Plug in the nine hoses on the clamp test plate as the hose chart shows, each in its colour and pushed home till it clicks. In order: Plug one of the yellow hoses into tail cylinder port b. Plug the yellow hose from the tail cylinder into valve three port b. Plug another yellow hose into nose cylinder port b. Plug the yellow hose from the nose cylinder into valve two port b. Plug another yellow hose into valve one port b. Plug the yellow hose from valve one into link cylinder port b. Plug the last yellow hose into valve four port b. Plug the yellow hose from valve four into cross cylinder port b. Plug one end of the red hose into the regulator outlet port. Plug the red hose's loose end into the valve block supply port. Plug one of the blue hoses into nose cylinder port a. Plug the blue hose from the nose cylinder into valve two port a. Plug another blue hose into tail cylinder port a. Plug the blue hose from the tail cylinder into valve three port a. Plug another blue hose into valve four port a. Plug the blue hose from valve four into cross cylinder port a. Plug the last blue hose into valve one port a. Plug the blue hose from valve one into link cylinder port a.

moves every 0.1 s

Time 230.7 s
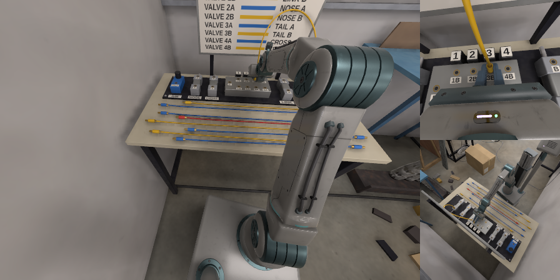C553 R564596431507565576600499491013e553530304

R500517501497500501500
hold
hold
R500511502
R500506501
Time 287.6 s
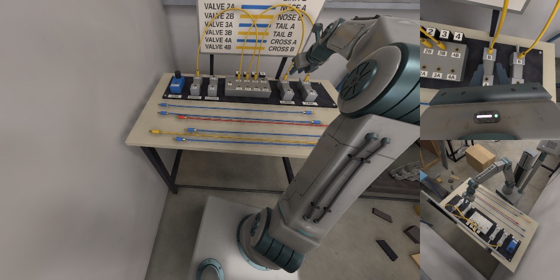C553 R602580411506578563598484509028e566526292

R502490468488489490500
R502494464488489490500
R502497460488489490497
R503499459488489490497
R503500460488489490500
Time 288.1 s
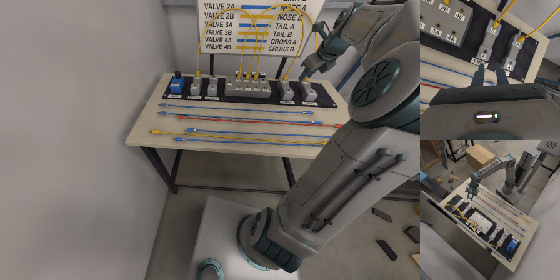C553 R603576389512589544588470536025e562522283

R503502461488489490500
R503502462488490490500
R504501463488489490500
R504501462488489490500
R504501462488489490500
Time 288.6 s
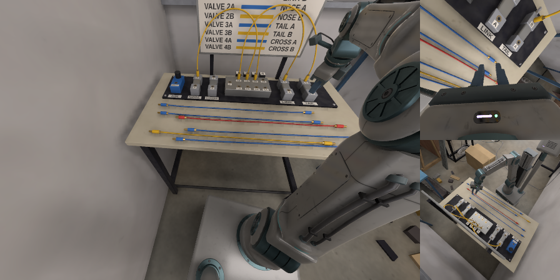C553 R605577368522594527572466560025e556519273

R503501463488489490500
R504501462488490490500
R504500462489490489500
R504501463488489489500
R503503465488489490500
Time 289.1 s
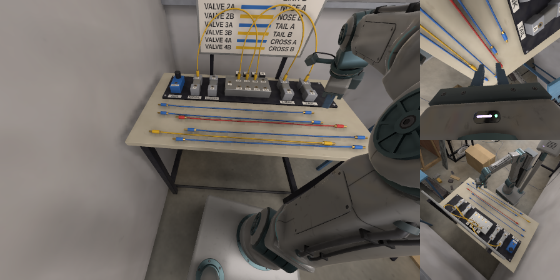C553 R607578348536592513551469580025e549517261

R504507469488489490500
R503510472488489490500
R503515477488490490500
R502518481488490490500
R502522486488489490500
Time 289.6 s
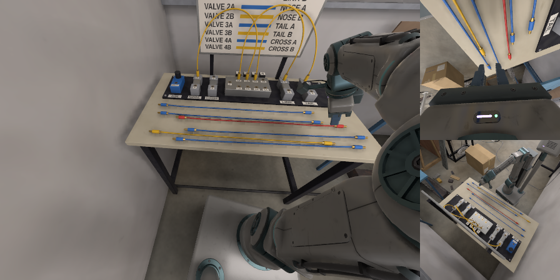C553 R608584334551586502528481594025e544516254

R502526490489489490500
R501530494489490490500
R501531497489490491500
R500525499492492493500
R500516500495495495500
